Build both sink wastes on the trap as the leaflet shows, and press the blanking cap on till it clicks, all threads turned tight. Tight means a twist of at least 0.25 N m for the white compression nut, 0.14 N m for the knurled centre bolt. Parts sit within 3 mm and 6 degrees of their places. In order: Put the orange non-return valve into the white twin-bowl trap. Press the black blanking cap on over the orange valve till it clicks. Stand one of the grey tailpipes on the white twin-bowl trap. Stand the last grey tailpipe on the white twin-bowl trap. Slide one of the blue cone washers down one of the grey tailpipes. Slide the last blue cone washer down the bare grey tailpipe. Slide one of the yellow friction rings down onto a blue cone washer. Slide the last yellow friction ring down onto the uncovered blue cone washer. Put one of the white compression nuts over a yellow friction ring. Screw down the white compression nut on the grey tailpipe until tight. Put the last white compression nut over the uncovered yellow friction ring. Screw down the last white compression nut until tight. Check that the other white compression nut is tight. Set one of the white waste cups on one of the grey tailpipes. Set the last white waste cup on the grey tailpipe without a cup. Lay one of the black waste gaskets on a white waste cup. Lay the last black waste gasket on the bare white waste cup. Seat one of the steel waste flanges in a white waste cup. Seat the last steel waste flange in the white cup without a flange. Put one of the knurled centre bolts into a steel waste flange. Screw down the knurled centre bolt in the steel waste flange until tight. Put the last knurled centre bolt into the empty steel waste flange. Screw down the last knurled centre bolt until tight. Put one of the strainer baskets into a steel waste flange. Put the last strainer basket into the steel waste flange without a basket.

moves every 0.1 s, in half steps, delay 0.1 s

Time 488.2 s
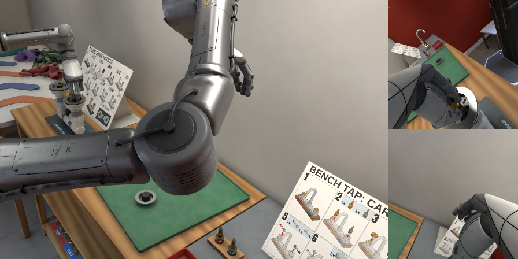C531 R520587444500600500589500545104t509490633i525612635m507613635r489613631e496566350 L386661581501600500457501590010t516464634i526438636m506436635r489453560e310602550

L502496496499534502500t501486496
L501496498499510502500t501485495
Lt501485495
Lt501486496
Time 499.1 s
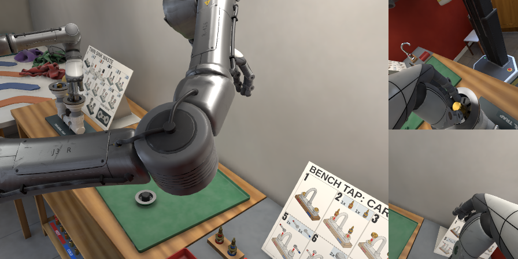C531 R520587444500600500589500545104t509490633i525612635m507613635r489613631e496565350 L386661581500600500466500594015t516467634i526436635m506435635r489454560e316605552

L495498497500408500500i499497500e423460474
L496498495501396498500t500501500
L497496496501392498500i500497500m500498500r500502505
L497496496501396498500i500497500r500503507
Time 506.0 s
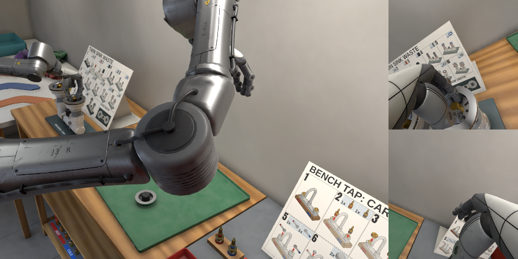C531 R520587444500600500589500545104t509490633i525612635m507613635r489613631e496565350 L386662581499600500437499422012t516465634i525438635m507436635r489457569e285610535

L496496498501600498500t500491498i499505499m499506498r500500497
Re501502503 L498498499499592497500t500490497i499506498m499507497r500500497e522414523
L497498501498588499500t500489497r500500497e533464527
L497496501500588500500t500489497i499506498r500499497e540520527
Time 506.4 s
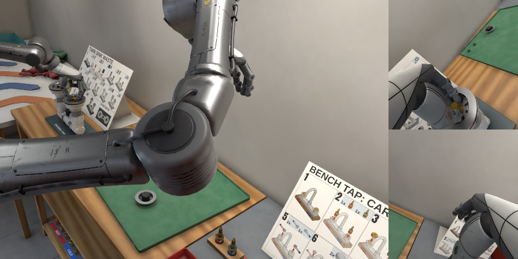C531 R520586444500600500589500545104t509490633i525612635m507613635r489613631e496565350 L386662581499600500402499481011t516465634i525438635m506437635r489456565e285592537

L497496501500594500500t500489497r500499497
L500496500498600499500t500489497
L500496500498606499500t500489497r500499498
L500496500498610499500t500490497m500507497
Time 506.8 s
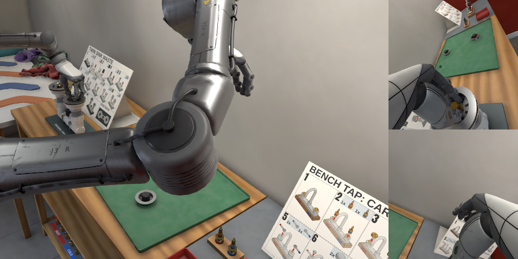C531 R520586444500600500589500545104t509490633i525612635m507613635r489613631e496565350 L386662581500600500412500547011t516464634i525438635m506436635r489455562e294598543

L501496498499608502500t499490497r500499499
L501496498499598502500t499490497r499498499
L501496498499578502500t499490497
L501494498501544503500t499490497
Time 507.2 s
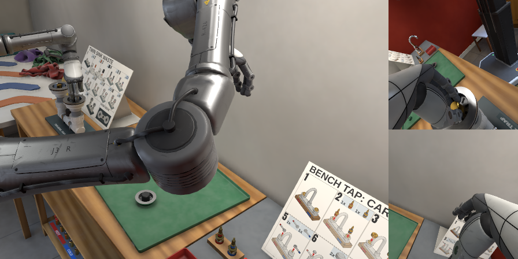C531 R520587444500600500589500545104t509490633i525612635m507613635r489613631e496565350 L386662581501600499466501594011t516464634i525438635m506436635r489453560e312606551

L501496498502516501500t499490497
Lt499490497
Lt499490497
Lt499493498i499504498m500505498
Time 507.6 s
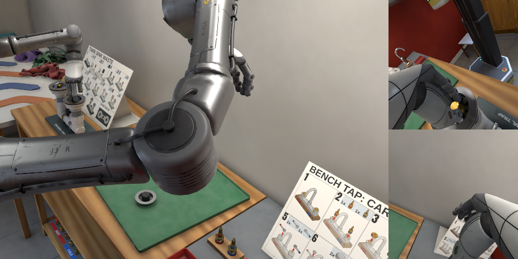C531 R520586444500600500589500545104t509490633i525612635m507613635r489613631e496565350 L386662581500600500478500598011t516464634i525438635m506436635r488453560e317607552

L502494496t500498500i500501500m500501500
L502492496500496500500t500501500i500499500m500499500
L501490498500492500500
L499490497500482500500t500501500i500499500m500499500
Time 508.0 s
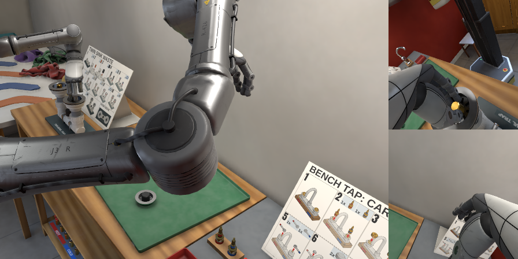C531 R520587444500600500589500545104t509490633i525612635m507613635r489613631e496565350 L386661581500600499476501597014t516466634i526436636m507435636r488453560e317607552

L500492496500458500500m500499500
L497496496500432500500t500503500i499498500m500497500
L495498497500412500500i499497499e423470474
L495498497501398498500
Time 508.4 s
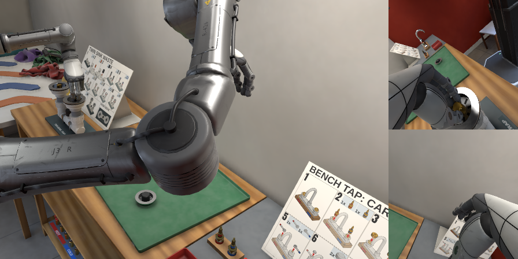C531 R520587444500600500589500545104t509490633i525612635m507613635r489613631e496565350 L386661581499600500444500583018t516468634i525434636m507433635r488453560e311605550

L497498496501392498500i500498500m500498500r500501502
L497496496501394498500t500499500i501498501m500498500r500501505
L500498496501402498500r500501505
L500498496501410498500t500500501i500499500r501501506
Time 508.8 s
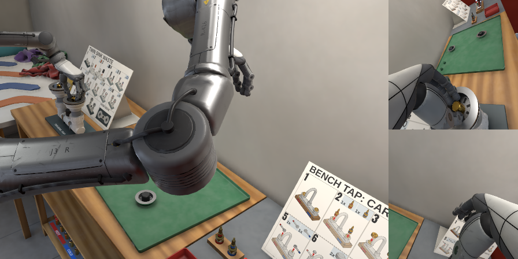C531 R520586444500600500589500545104t509490633i525612635m507613635r489613631e496565350 L386661581499600500402499521021t515468634i526431636m507431635r488454563e293594543

L500500496501414498500r501501505e469470478
Re501506507 L499498493501418498500t500501500r500502505e464544474
L499498493504416497500e471606473
L499498497504404497500r500501502
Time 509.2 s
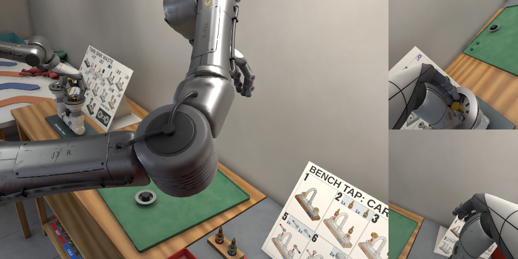C531 R520587444500600500589500545104t509490633i525612635m507613635r489613631e496566350 L386661581499600498408498461022t515469634i525430635m507430635r489456570e284591537

L501500498504398497500t500497500i500502500m500502500
L502500496503408499500t501495500i500505500m500505500
L504498497503426499500
L501500498502452501500t501496500i500505500m500505500
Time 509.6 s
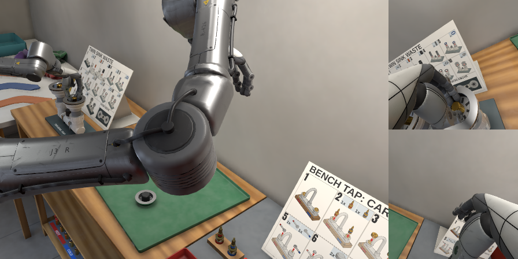C531 R520587444500600500589500545104t509490633i525612635m507613635r489613631e496566350 L386661581501600499452500412016t516466634i525433635m507434635r489456571e286610535

L498500499502476501500t500501500i500505500m500505500
Li500505500m500501500
Li500506500
L497500496499508502500t501491498i500503499m500504498
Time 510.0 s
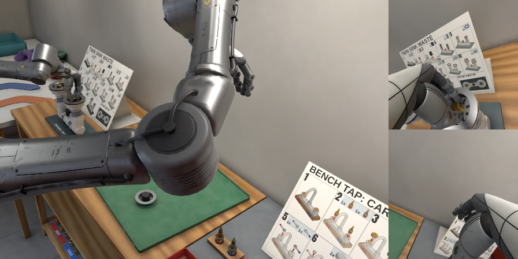C531 R520587444500600500589500545104t509490633i525612635m507613635r489613631e496566350 L386661581501600500467500406014t516467635i526438636m507436636r489456571e289614537

L498498495500518500500t502482495i498506497m500509496r500500497
L497498496500538500500t503475492i497510495m499512495
L497498496500560500500t502477492r500500497
L497498496500584500500t502481494i498509497m500510496r500500497
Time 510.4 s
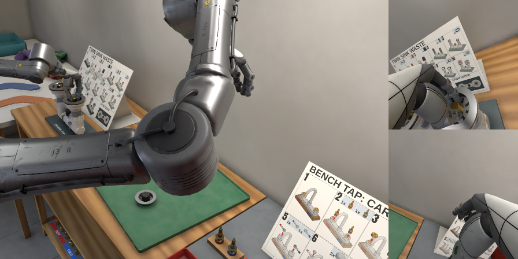C531 R520587444500600500589500545104t509490633i525612635m507613635r489613631e496566350 L386662581500600499449499414010t516464634i525438635m506437635r489456568e287612535

L497498496500598500500t502479492i498511495m500511495r500500497
L498498499501598498500t502477491i498512495m500512494r500500497
L498498499501592498500t502476491i498513495m499513494r500499497e524410527
L497498501500588500500t502476491r500499497e533462527
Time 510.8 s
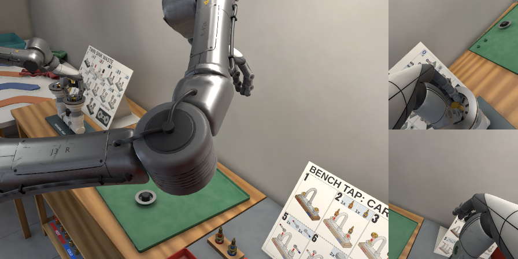C531 R520586444500600500589500545104t509490633i525612635m507613635r489613631e496566350 L386662581499600500406499466010t516464634i526439635m506437635r489456565e283596536

L499498502500588500500t502476491r500499497e542520528
L500498500498592499500t502477491
L500498500498602499500t502476491r500499498
L501496498498608499500t502476491
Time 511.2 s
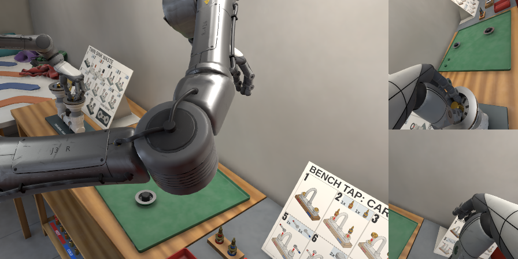C531 R520586444500600500589500545104t509490633i525612635m507613635r489613631e496565350 L386662581500600500404500529009t516463634i526439635m505438635r489455561e291595541

L501496498500610500500t501477491m501512494r500498499
L501496498499606502500t501477491
L501496498499598502500t501477491
L502496496499578502500t501477491
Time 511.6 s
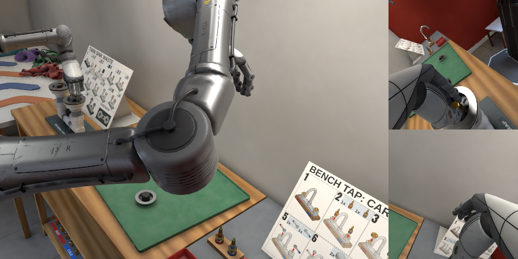C531 R520587444500600500589500545104t509490633i525612635m507613635r489613631e496565350 L386662581501600500452501588009t516463634i526439635m507437635r489453560e308604549

L500496496501544503500t501477491
Lt501477491
Lt501477491i496513494
Lt501477491
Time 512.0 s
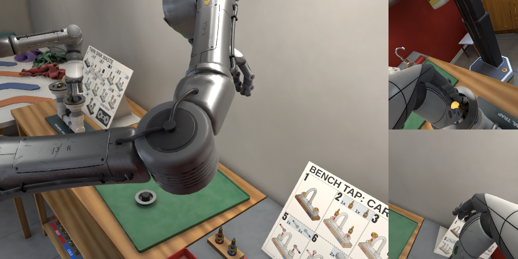C531 R520587444500600500589500545104t509490633i525612635m507613635r489613631e496565350 L386662581500600500478500597009t516463634i526439635m507437635r489453560e318607552

Lt501484495i498509497m499508496
L501494498t500496499i500502499m500502499e509492505
L502492496500498500500t500501500i501500500m500499500e504490502
L500490496501492498500i500499500e499492502
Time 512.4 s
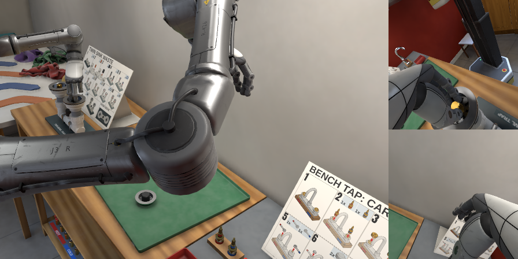C531 R520587444500600500589500545104t509490633i525612635m507613635r489613631e496565350 L386662581500600500478500597011t516464634i526437636m506436636r489453560e318606552

L499490497501482498500m500499500e491490500
L497494496500458500500t500500499i500499500m500499500e472486494
L497496496500432500500t500503500i500497500m500496500
L496498498500410500500t499505500i500493500m500494500r500502504
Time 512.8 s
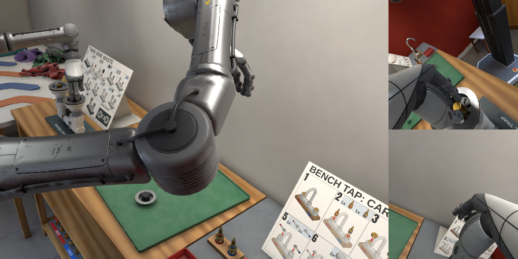C531 R520587444500600500589500545104t509490633i525612635m507613635r489613631e496565350 L386661581500600500457500590015t516466634i527436636m507435636r489453560e314603551

L497498496501398498500i499494500m500495500r500503507
L496496495501394498500t500501500i499497500r500503507
L496496495501396498500t500499500r500501506
L497498496501404498500r500501504
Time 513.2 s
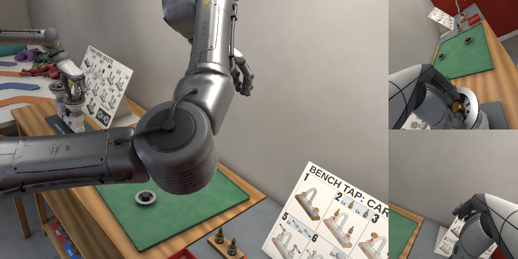C531 R520586444500600500589500545104t509490633i525612635m507613635r489613631e496565350 L386661581499600500408499539024t515470634i526430636m507430636r489456567e297593545

L499498497501414498500r500500503
L500498496501422498500e474458481
L501498494502426496500r500500501e464526478
L499498493502426496500e462594474
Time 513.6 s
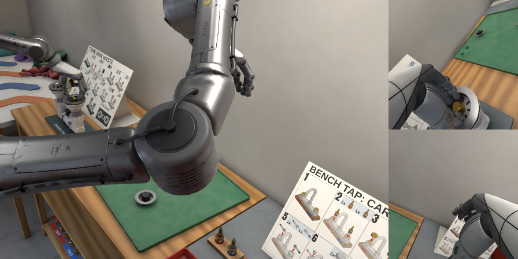C531 R520586444500600500589500545104t509490633i525612635m507613635r489613631e496565350 L386661581499600499402498479023t515469634i526430636m507430635r489456571e289581540

L498500495503416499500e476622478
L499500497503402499500i500501500m500501500
L504498497503402499500t500498501i500505500m500504500
L501500498504414500500t501496501i500506500m500505500
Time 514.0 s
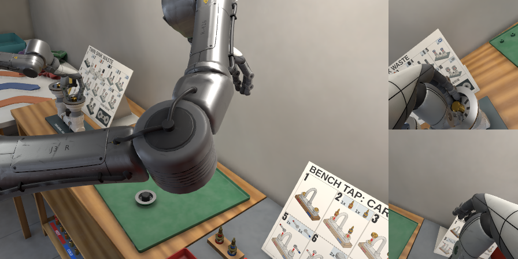C531 R520586444500600500589500545104t509490633i525612635m507613635r489613631e496565350 L386661581500600498434499425022t515469634i526430636m507430635r489457571e283601535

L501498498504438500500i500506500m500505500
L499500497502466501500t501494500i500506500m500506500
L497500496502486501500t500498500i500506500m500505500
Lt500499499i500507499m500500499
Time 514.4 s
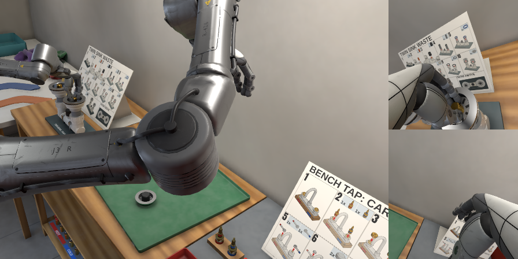C531 R520587444500600500589500545104t509490633i525612635m507613635r489613631e496565350 L386661581500600500466500406013t516466635i526438636m507436636r489457571e289610537

L497500496500504500500t501490497i499504498m500504498
L499500497499512502500t502480494i498508497m500509496r500500497
L497498496500528500500t503472490i497511495m499513494
L496498498500548500500t503474490r500500497
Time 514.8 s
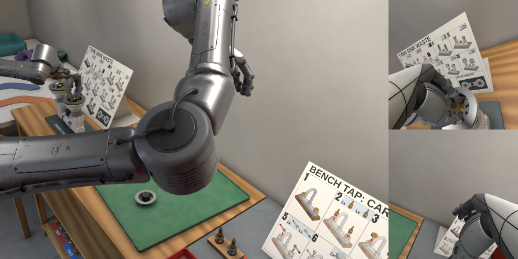C531 R520587444500600500589500545104t509490633i525612635m507613635r489613631e496565350 L386662581500600500461500408010t516464635i526440636m507436636r489457570e289610537

L496498498500572500500t502480493i498508496m499510495r500500497
L498498499500594500500t502479492i497509496m500511495r500500497
L498498499500598500500t502476491i497511496m500512494r500500497
L497498501501590498500t503474490i497512496m500514494r500499497
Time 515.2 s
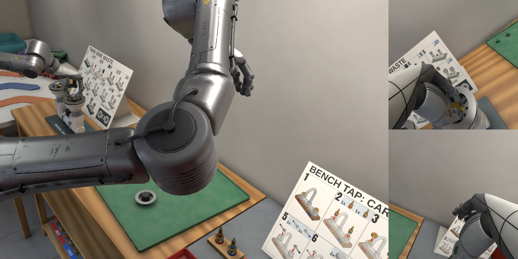C531 R520586444500600500589500545104t509490633i525612635m507613635r489613631e496565350 L386662580499600500418499442009t516463634i526440635m506436635r489457566e283600535

L499498502501582498500t502474490i497513495r500499497e534416525
L498498504500580500500t502474490r500499497e533490523
L499498502500584500500t502474490m500513494
L500498500498592499500t502474490m500512494r500499498
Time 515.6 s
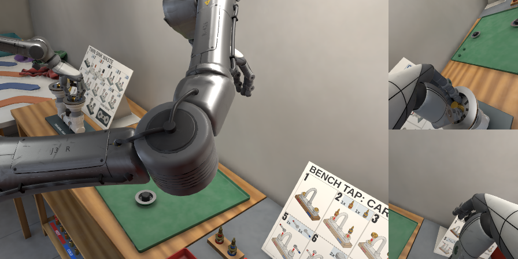C531 R520587443500600500589500545104t509490633i525612635m507613635r489613631e496565350 L386662581499600500400499498009t516463634i526439636m506437635r489455562e287587539

L500498500498602499500t502474490
L501496498498608499500t502474490r500498499
L500496496499612502500t502474490i496516493m500510495
L499496493501608503500t502475490i496518493e600538539
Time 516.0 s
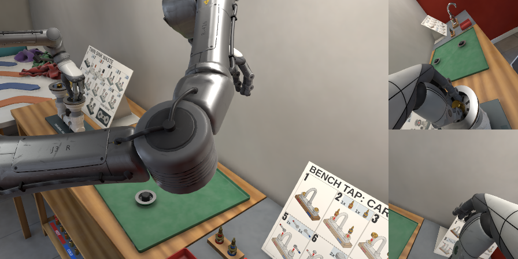C531 R520587444500600500589500545104t509490633i525612635m507613635r489613631e496565350 L386662582501600500424501565008t516462634i527436636m506440634r489454560e299598546

L498496492501598503500t502477491m500505497
L496494491499576502500t502476491m500503499
L493494492499540502500t502475490i495521491m500501499
Lt502475490
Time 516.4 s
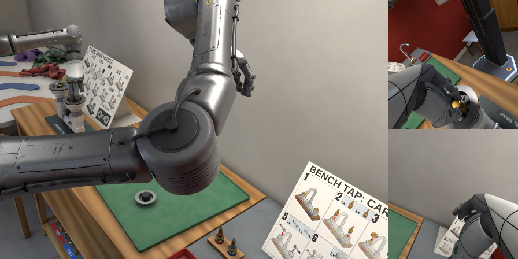C531 R520587444500600500589500545104t509490633i525612635m507613635r489613631e496565349 L387662581501600499476501597006t516462634i528435636m506445632r489453560e316605552

L493494492502502501500t502475490m500499500
Lt502475490
Lt502475490
L498496495500500500500t502475490m501498501
Lt502475490
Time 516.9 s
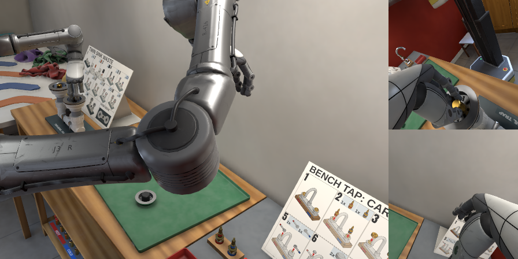C531 R520587444500600500589500545104t509490633i525612635m507613635r489613631e496565349 L387662581501600500478500597006t516462634i528436636m506445632r489453560e318605552

Lt502475490i494521491
Lt502475490
Lt501482494i495515495
Lt500495498i499505498m500499500
Lt500501500i501500500
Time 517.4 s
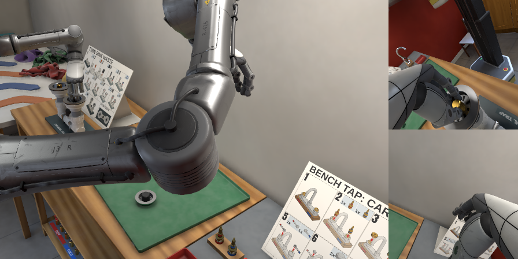C531 R520587444500600500589500545104t509490633i525612635m507613635r489613631e496565349 L387662581501600500478501597006t516462634i527435637m506445633r489453560e318605552

Li501500500
Li500499500m500498500
Lt500500499m500497501
Lt500502500i500496500m500495501
Lt499506499i499494499m501487502r500502503
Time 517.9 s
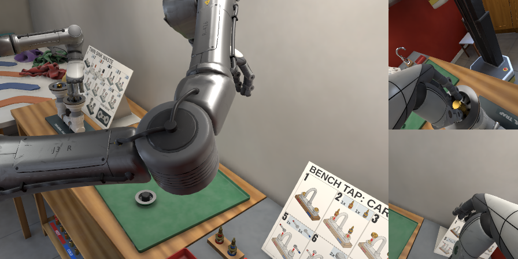C531 R520587444500600500589500545104t509490633i525612635m507613635r489613631e496565349 L387662581501600500478501598010t516465634i528433636m506444632r489453560e318605552

Lt499506500i498496499m501484502r500503507
Lt499503500m501486502r500503507
Lt500500501i498500500m500495502r500501506
Lm500496502r500500504
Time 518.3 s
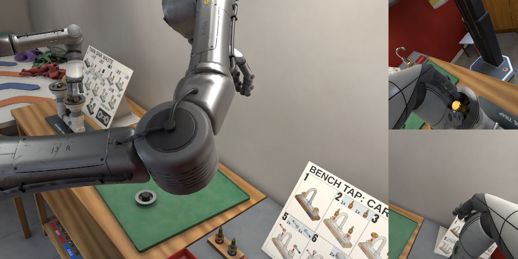C531 R520586444500600500589500545104t509490633i525612635m507613635r489613631e496565350 L386662581501600500478501597023t515469634i527429635m507431634r489457567e318605552

Lm500497502r500500503
hold
Lm500496502r500500501
L499498497
L497486496501500503500
L499472493t500502500i500499500m500495502
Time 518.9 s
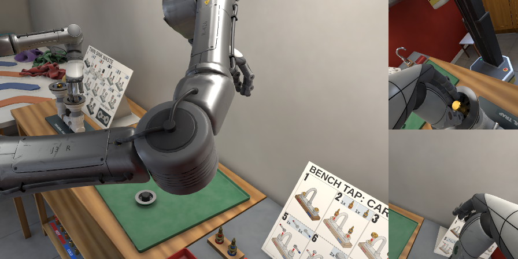C531 R520587444500600500589500545104t509490633i525612635m507613635r489613631e496565350 L386662581501600499478501597023t515469635i525430635m507430635r489457571e318605552

L517460486t499505500i500495500m500493501
L537458479t499508499i500492500m500494499
L563468468i500494500m500496499
L584482459500498500500m500499499
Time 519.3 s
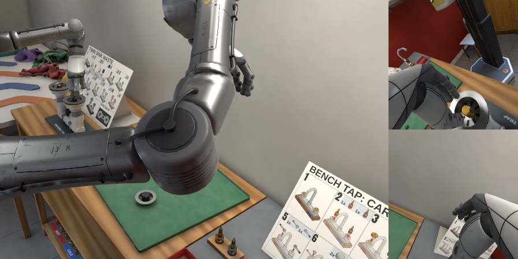C531 R520586444500600500589500545104t509490633i525612635m507613635r489613631e496565350 L390655579500600500478500598033t515473635i525425636m507423636r489456571e320603553

L595498452t500501500
L596508445500498500500
L593518439
L588522434501496498500
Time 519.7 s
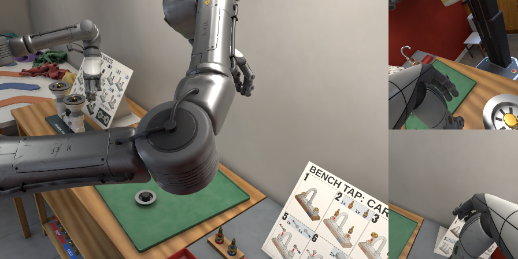C531 R520587444500600500589500545104t509490633i525612635m507613635r489613631e496565350 L409654570499600500477500597039t514477634i525422636m507422635r489456571e332609555

L586526431
L581526428499496497500
L578526424499496497500
L575528420501496498500
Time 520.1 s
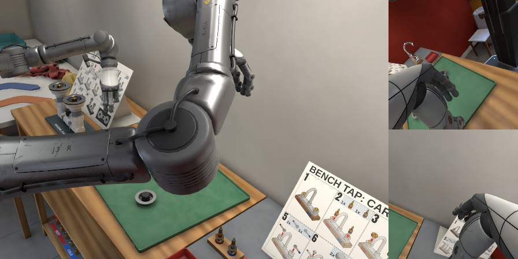C531 R520586444500600500589500545104t509490633i525612635m507613635r489613631e496565350 L427660557498600500475500597039t514477634i525422636m507422635r489456571e344617554

L573528417501496498500e556532485
L569528415501496498500
L564528412501494498500
L560528407499494497500
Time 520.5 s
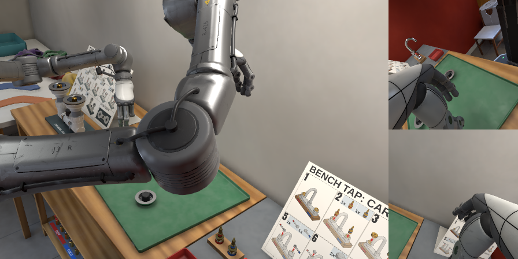C531 R520587444500600500589500545104t509490633i525612635m507613635r489613631e496565350 L443666540498600500472499596039t514477634i525422636m507422635r489456571e356624551

L555528404499496497500
L551528403499496497500
L545528401501494498500
L542530398501492498500
